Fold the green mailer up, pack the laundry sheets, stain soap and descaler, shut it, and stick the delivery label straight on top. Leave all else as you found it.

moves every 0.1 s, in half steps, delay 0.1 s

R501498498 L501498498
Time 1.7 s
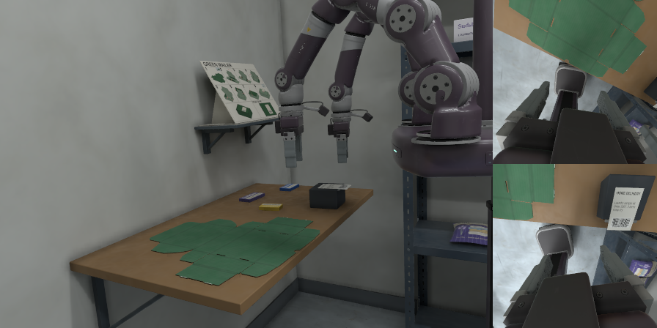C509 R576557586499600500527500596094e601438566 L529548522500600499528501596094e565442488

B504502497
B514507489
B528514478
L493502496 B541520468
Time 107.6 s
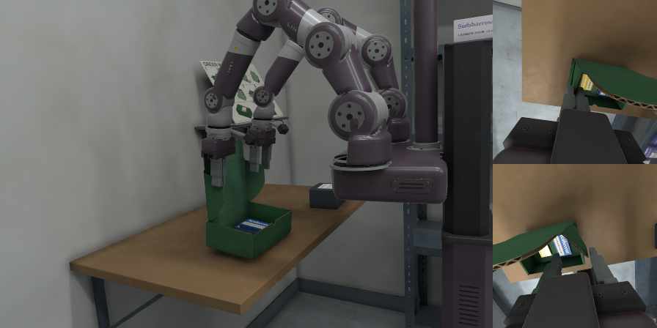C509 R504555561487599505557503582055e562450551 L475557515490599509552497585006e520448482

R475436525461494533500 L466436512547508478540
R453450520477494545500 L465448535553506494532
R437460523490496549500 L456460549548504508500
R444474521498498537500 L459474545534502511500
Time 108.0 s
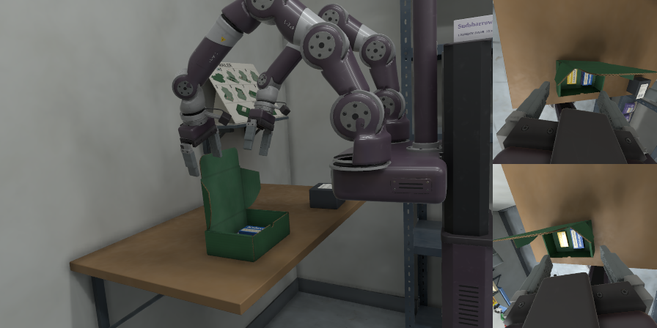C509 R500541567469592476545537582094e569447559 L468542516509592539556463574094e515448474

R470488513 L477488526518500508500
hold
hold
hold
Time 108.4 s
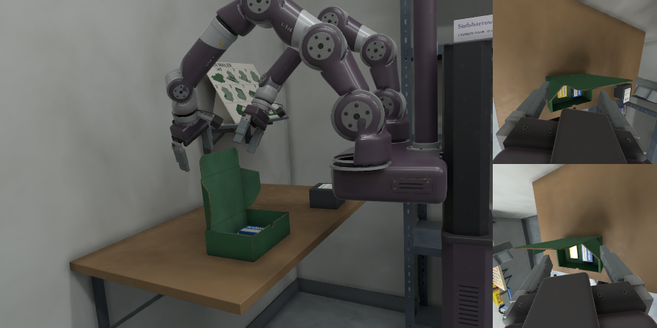C509 R492537570455585474537544582094e569448560 L462539522505585553559455567094e513450474

hold
hold
R501500498
hold
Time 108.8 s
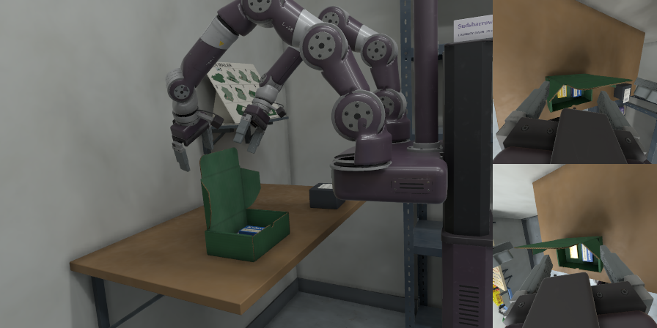C509 R493537570455585475537544582094e569448560 L462538521504585553559455567094e513450474

R503498497
hold
hold
R492498504499496502500 L498498499500498500500
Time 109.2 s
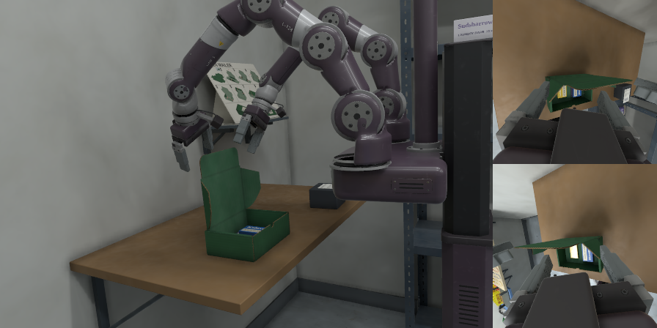C509 R493537570455585475537544582094e569448560 L462538522504585553559455567094e513450474

R480498508499494502500 L495498503501494498500
R475498511497492501500 L491500503499492497500
R477500511497492501500 L491504503498492499500
R487514506 L496516501
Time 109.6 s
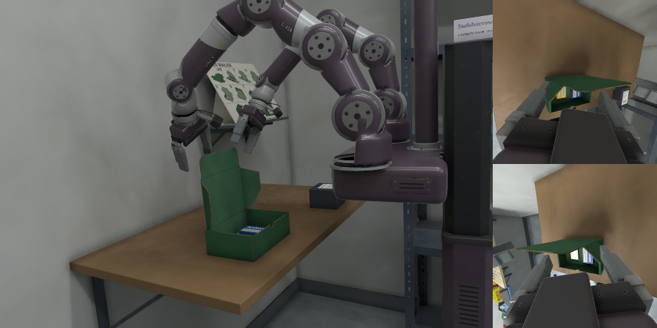C509 R489537571455585472534545583094e566450562 L461538522503585553556455569094e513450474

R500526500500498500500 L505526497500498500500
R514526490499500497500 L516524491499500497500
R527518484497500495500 L527518484496500492500
R539518477496500492500 L539516477494500492500
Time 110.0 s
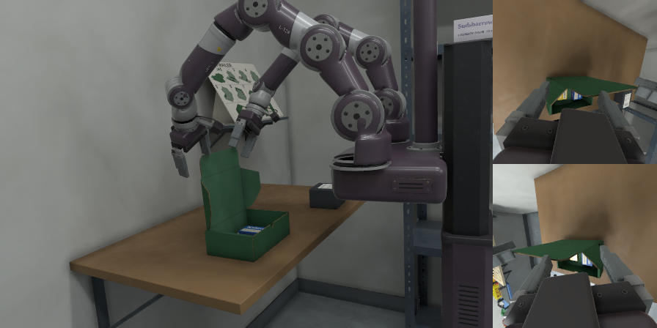C509 R488541571456585470532546583094e563452563 L461543522503585552555455571094e511451474

R547524474496500488500 L545522473494500492500
R547532472496500486500 L545532473492500491500
R544542475498500487500 L542540474491500490500
R542548476497500489500 L537546477490500492500
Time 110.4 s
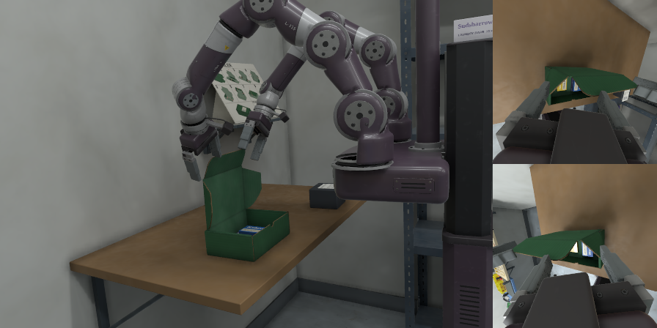C509 R496543567459585467534548581094e566451562 L469544517508585552552453571094e513450473

R539550479497500489500 L535548478492500493500
R532552481497500489500 L530552480494500494500
R523554487497500491500 L523554487494500492500
R513554494497500491500 L511554493492500491500
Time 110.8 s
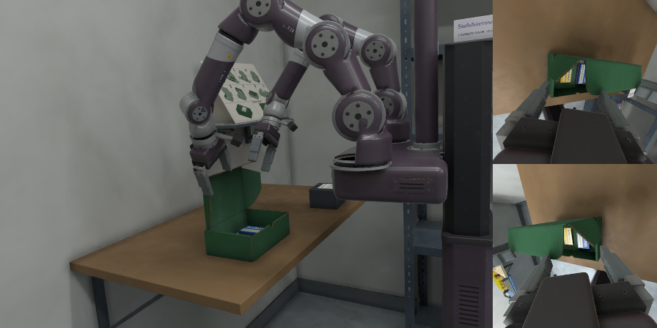C509 R504554562466587464538548579094e565454562 L477555512513587547549453573094e512452473

R504544499497500491500 L503544499494500494500
R502492501499500496500 L503492499
R504436499501500503500 L505436497501498503491
R500410500504500508500 L499408502500496506500
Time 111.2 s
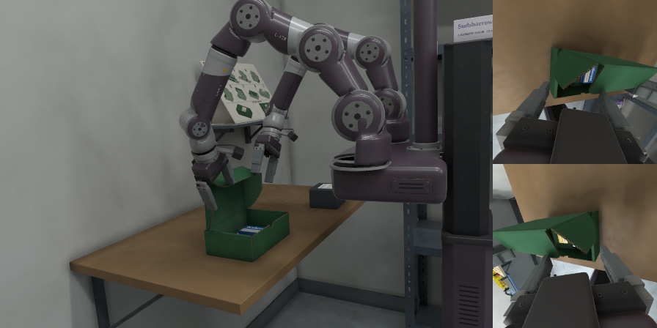C509 R505562562471588462540547578094e561457564 L478564512518588544547453575094e508456474

R492416504505498510500 L489416509498494506500
R478448509501492515500 L470450520489482503500
R471480511497486520500 L454486525479468499500
R471502511496484524500 L448506529473458499500
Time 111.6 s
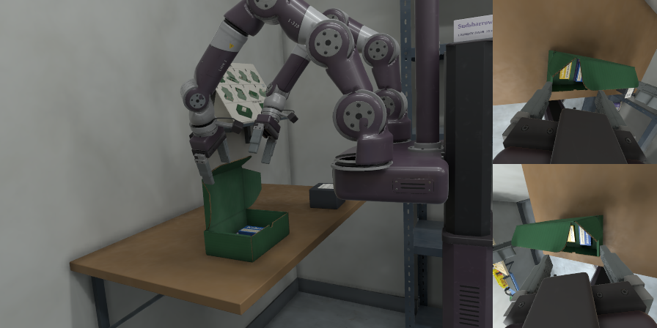C509 R504545562465586463535548580094e568450561 L475547513512590543543457579085e516448473

R473508510498484525500 L451512528469456498500
R476508509497484527500 L454512525469456498500
R479506506498486525500 L459512522473458499500
R486504504499490516500 L474508514483472501500
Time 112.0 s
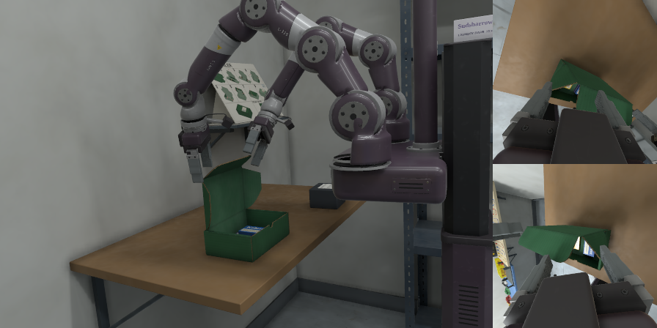C509 R498546564457580457519554582094e566454565 L465549518504596527520473594085e512452481

L490502505493488502500
R503498499
hold
hold
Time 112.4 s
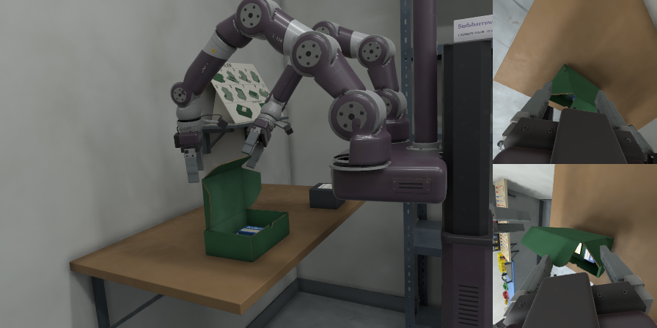C509 R495547565453575453508556582094e565457566 L460551521500599516503484599085e510454484

hold
L501498498
hold
hold
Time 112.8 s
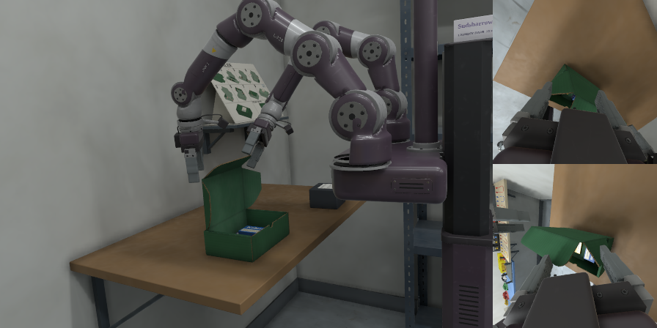C509 R495547565453575454509556582094e565457566 L460551521500599517504483599085e510454484

hold
R510518491503498499500 L502526494503502499500
R518538485506498500500 L503552492
R522548478508500496500 L511560493505496497500
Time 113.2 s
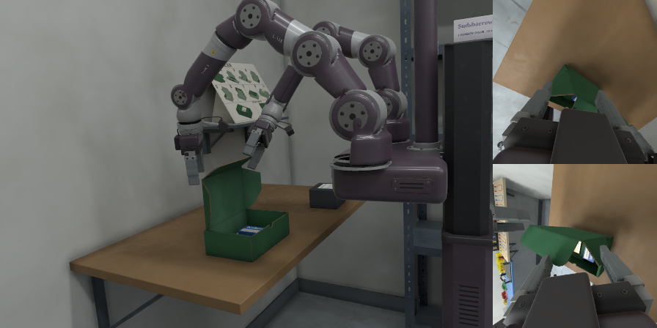C509 R496550564453575454508555583094e565457566 L460554520501598518504482598085e510455484

R522544472507504492500 L524550498508488501500
R517530461503514484500 L536532506508484501500
R509514454498522480500 L544514515508486501500
R498506449498520482500 L542504527506498500500
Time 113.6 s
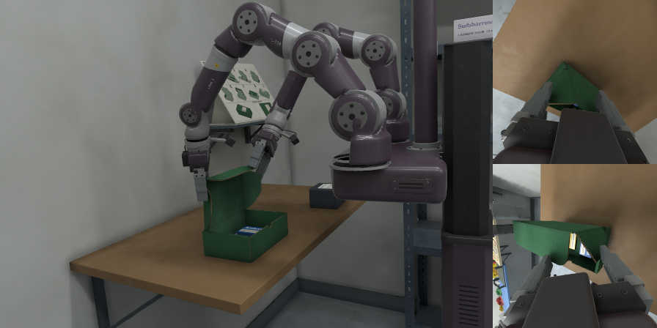C509 R500558558456580459517552584094e564458564 L465563521500598522496478597085e508458485

R491504453500514487500 L535502533504510501500
R491504470 L520500523500512500500
R497500489501502498500 L509500510501506498500
R501498498
